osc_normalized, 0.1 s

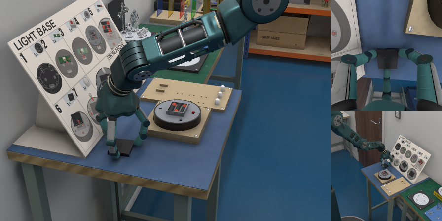R 583 -20 835, 0 0 -100, -74 67 0, 58, tips 0 -36 153, 35 20 153, -32 18 152. Base. Camera 485 824 1424, -1 -86 -51, -100 1 0

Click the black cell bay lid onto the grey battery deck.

[0.006, -0.002, 0.031, 0.000, 0.000, 0.000, 0.43, 0.000, 0.014, -0.006, -0.007, -0.006, 0.000, 0.008, -0.007, -0.001, 0.000, 0.000, 0.000]
